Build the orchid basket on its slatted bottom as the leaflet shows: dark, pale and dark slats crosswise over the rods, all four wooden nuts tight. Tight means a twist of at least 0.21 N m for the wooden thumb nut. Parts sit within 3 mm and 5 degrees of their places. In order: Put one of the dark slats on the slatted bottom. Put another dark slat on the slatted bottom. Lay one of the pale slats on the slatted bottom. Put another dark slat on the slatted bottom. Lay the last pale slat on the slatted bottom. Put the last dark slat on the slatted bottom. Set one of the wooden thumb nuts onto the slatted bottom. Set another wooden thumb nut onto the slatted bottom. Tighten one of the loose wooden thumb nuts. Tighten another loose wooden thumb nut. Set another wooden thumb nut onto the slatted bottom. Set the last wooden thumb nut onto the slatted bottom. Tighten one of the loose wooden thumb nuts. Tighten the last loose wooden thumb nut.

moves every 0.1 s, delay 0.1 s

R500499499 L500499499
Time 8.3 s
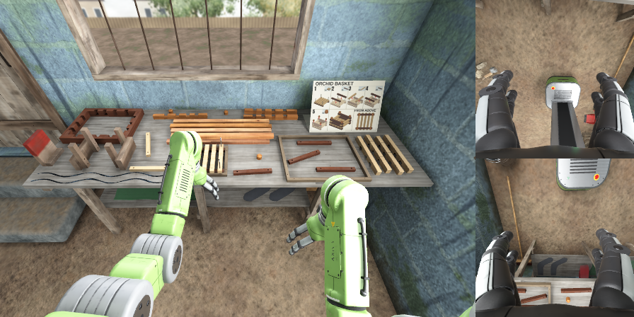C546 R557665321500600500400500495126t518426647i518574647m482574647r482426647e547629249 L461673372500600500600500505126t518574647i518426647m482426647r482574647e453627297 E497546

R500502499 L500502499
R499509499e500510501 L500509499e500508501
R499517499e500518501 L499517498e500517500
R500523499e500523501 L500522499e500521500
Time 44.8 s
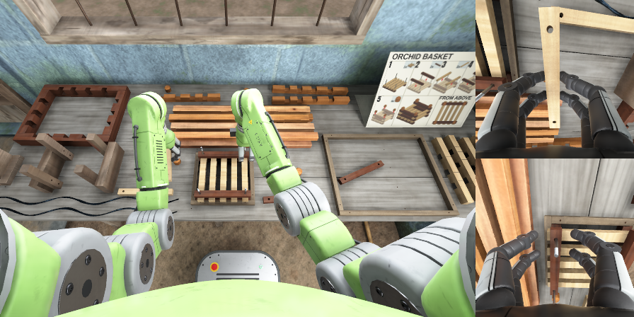C562 R509681356500600501506501400051t518467646i518533647m482533647r482467646e535622283 L437676347492600501400492494015t519512646i518480646m482483646r482514646e447639274 E500562

R559501501500495499500 L543486476499507501500
R561501500500494499500 L536488479499506501500
R564501500500494499500 L526491485499504501500
R565501501500495499500 L515495491499502500500m500538478r500466481
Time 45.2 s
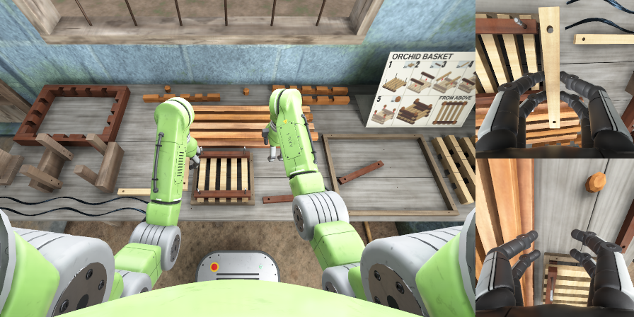C562 R535682357500600500514501401052t518466646i518534647m482534647r482466646e544623280 L455670338489599501401489504015t519512646i518480646m482483646r482514646e452636266 E500562

R565501502500495499500 L506498497
R565501502500494499500
R564500502500494499500
R564500499500494499500e522491510
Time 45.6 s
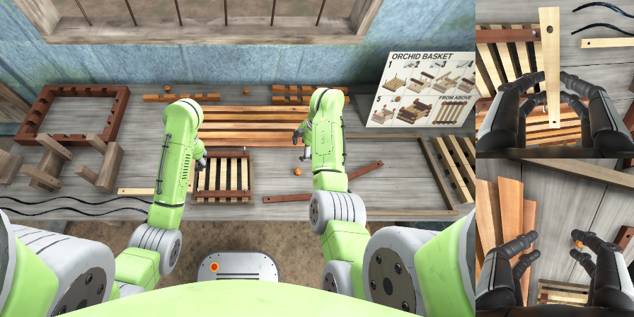C562 R564682357500600500523500403052t518466646i518534647m482534647r482466646e553622281 L459669336489599500401489506015t519512646i518480646m482483646r482514646e452634264 E500562

R564501494500494499500e524491508 L500499498
R563501487500495499500e523494504
R561501480500495499500e523497499
R557502474500495499500e520498494
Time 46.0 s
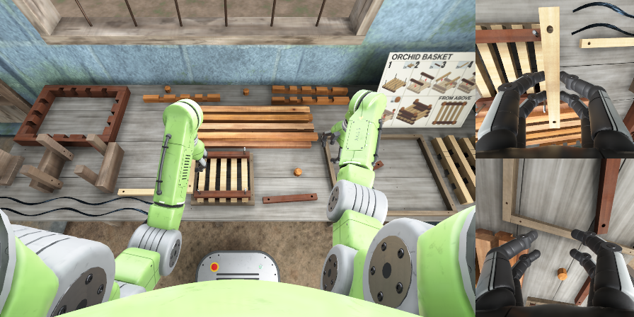C562 R592684355499600500531500405052t518466646i518534647m482534647r482466646e563619284 L459669335489599500401489506015t519512646i518480646m482483646r482514646e452634264 E500562

R552503469500495499500e518499490
R540502471500496499500e514500490
R528501478500497499500e509499493
R515500488
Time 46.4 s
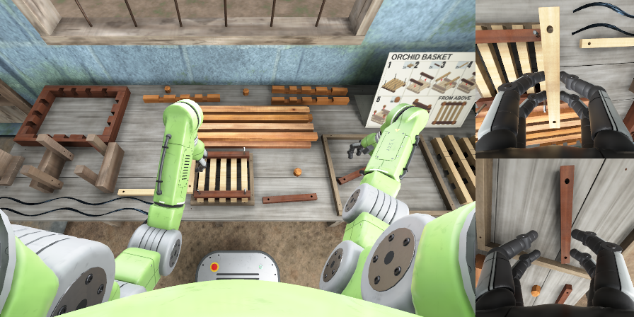C562 R615685343499600500538500408052t518466646i518534647m482534647r482466646e571619280 L459670336489599500401489506015t519512646i518480646m482483646r482514646e452634264 E500562

R505499496
hold
R499499499 Lt499473485i501537480m501538478r501467482
hold
